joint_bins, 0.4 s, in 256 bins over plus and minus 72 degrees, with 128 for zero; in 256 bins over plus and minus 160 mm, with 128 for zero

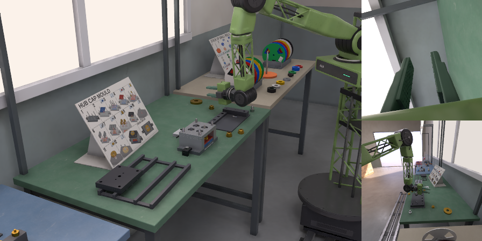R joints -5 65 121 66 -87 94, 815 -154 134, 48 -87 -10, -8 7 -99, 29. Torso joints 816. Base. Camera 1560 1771 788, -27 -89 -37, -95 30 -2

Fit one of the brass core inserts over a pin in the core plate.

141 115 139 92 169 117 91 128 128 128 128
